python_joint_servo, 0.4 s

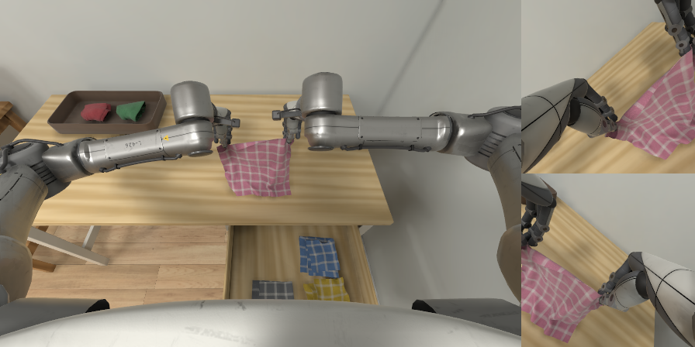R joints 60 48 -71 126 37 -83 84, 585 -84 1037, -6 3 -100, 99 12 -6, 0, tips 17 42 135, 26 52 135, 6 52 136, -11 51 131. L joints 49 45 -61 125 33 -88 74, 584 110 1017, -7 0 -100, -99 13 7, 0, tips 17 -42 135, 26 -56 136, 7 -55 137, -11 -51 131. Torso joints 835. Base. Head 0 56. Camera 127 0 1521, 56 0 -83, 0 -100 0
right.servo_j([1.046, 0.834, -1.240, 2.197, 0.654, -1.449, 1.470])
right.gripper.move(0.000)
right.move_thumb(0.017, 0.042, 0.135)
right.move_index(0.026, 0.052, 0.135)
right.move_middle(0.006, 0.052, 0.136)
right.move_ring(-0.011, 0.051, 0.131)
left.servo_j([0.858, 0.789, -1.068, 2.182, 0.577, -1.529, 1.286])
left.gripper.move(0.000)
left.move_thumb(0.017, -0.042, 0.135)
left.move_index(0.026, -0.056, 0.136)
left.move_middle(0.007, -0.055, 0.137)
left.move_ring(-0.011, -0.051, 0.131)
torso.move(0.835)
base.move(0.000, 0.000, 0.000)
head.move(0.001, 0.976)

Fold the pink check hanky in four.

right.servo_j([1.053, 0.814, -1.260, 2.096, 0.658, -1.378, 1.433])
right.gripper.move(0.001)
right.move_thumb(0.019, 0.061, 0.129)
right.move_index(0.023, 0.043, 0.132)
right.move_middle(0.006, 0.047, 0.134)
right.move_ring(-0.011, 0.051, 0.132)
left.servo_j([0.861, 0.764, -1.076, 2.078, 0.571, -1.462, 1.242])
left.move_thumb(0.019, -0.060, 0.129)
left.move_index(0.023, -0.047, 0.132)
left.move_middle(0.006, -0.047, 0.133)
left.move_ring(-0.011, -0.052, 0.131)
